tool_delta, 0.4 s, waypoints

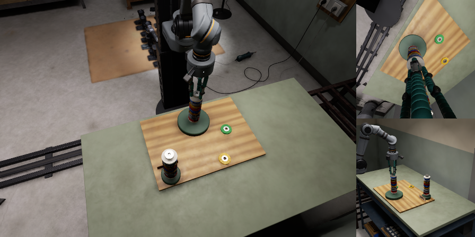R 84 662 578, 0 100 0, 99 0 15, 32. Base. Camera 914, 0 83 56, 100 0 0

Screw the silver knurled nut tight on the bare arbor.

R499500499500500495510 B500500500
